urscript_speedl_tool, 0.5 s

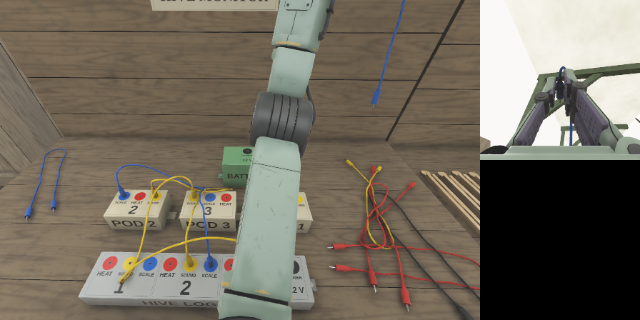R 211 -370 502, 32 -93 19, 16 -15 -98, 11. Base. Head 0 40. Camera 501, 0 64 76, 100 0 0

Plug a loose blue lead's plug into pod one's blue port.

speedl(in_tool([0.000, 0.000, 0.000, 0.00, 0.00, 0.00]), a=5)
rq_move(254)
set_base([-0.052, -0.119, -0.002])
set_head([0.00, 0.00])
